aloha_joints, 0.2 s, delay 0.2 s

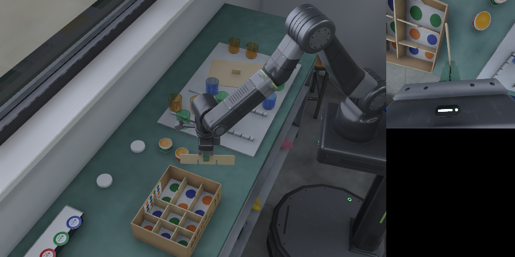R joints -38 49 76 0 55 25, 539 296 959, 0 0 -100, 23 -97 0, 2. Torso joints 535. Base. Camera 310 1194 2066, 20 -66 -72, -96 -28 -1
[-0.670, 0.863, 1.326, 0.000, 0.955, 0.434, 0.02, 0.535, 0.000, 0.000, 0.000]

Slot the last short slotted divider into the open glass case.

[-0.737, 0.986, 1.067, -0.002, 1.084, 0.800, 0.00, 0.535, 0.000, 0.000, 0.000]
